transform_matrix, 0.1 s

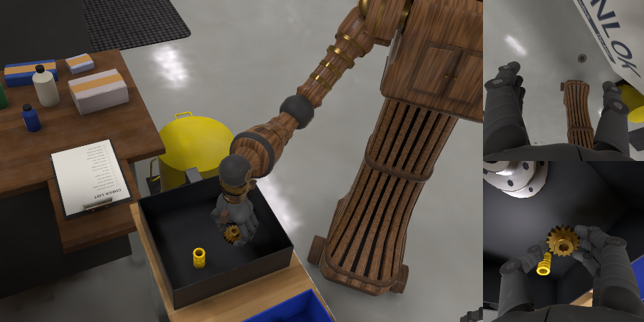R 650 -422 83, 4 5 -100, 14 99 5, 49, tips 0 -33 144, 23 26 147, 0 34 146, -23 21 146. L 700 237 137, 0 0 -100, 0 -100 0, 126, tips 0 76 145, 23 -74 147, 0 -74 147, -23 -74 147. Camera 1328 -207 1125, -65 -20 -73, -35 94 5
right matrix: -0.990 0.137 0.045 0.650 0.139 0.989 0.048 -0.422 -0.038 0.054 -0.998 0.083; gripper: 0.049; thumb: 0.000 -0.033 0.144; index: 0.023 0.026 0.147; middle: 0.000 0.034 0.146; ring: -0.023 0.021 0.146
left matrix: 1.000 0.000 -0.002 0.700 0.000 -1.000 0.000 0.237 -0.002 0.000 -1.000 0.137; gripper: 0.126; thumb: 0.000 0.076 0.145; index: 0.023 -0.074 0.147; middle: 0.000 -0.074 0.147; ring: -0.023 -0.074 0.147

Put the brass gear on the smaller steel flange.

right matrix: -0.981 0.188 0.047 0.612 0.191 0.981 0.046 -0.436 -0.037 0.054 -0.998 0.102; gripper: 0.034; thumb: 0.000 -0.003 0.134; index: 0.023 0.007 0.141; middle: 0.000 0.017 0.143; ring: -0.023 0.006 0.142
left matrix: 1.000 0.001 -0.001 0.699 0.001 -1.000 0.000 0.237 -0.001 0.000 -1.000 0.138
